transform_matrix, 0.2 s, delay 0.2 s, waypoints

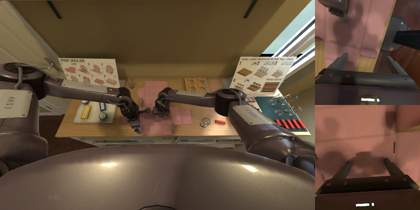R 456 -26 16, 14 0 -99, 0 -100 0, 95. L 354 124 96, -1 -8 -100, -99 -16 2, 110. Base. Head 0 60. Camera 117 0 762, 50 0 -87, 0 -100 0
right matrix: 0.991 0.003 0.137 0.456 0.003 -1.000 0.000 -0.026 0.137 0.000 -0.991 0.016; gripper: 0.095
left matrix: 0.160 -0.987 -0.012 0.354 -0.984 -0.158 -0.080 0.124 0.077 0.025 -0.997 0.096; gripper: 0.110
base: 0.000 0.000 0.000
head: 0.001 1.052

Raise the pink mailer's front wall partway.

right matrix: 0.990 0.004 0.143 0.455 0.004 -1.000 -0.001 -0.027 0.143 0.002 -0.990 0.004; gripper: 0.096
left matrix: 0.020 -1.000 -0.007 0.356 -0.997 -0.019 -0.070 0.126 0.070 0.008 -0.997 0.096
head: 0.004 1.051
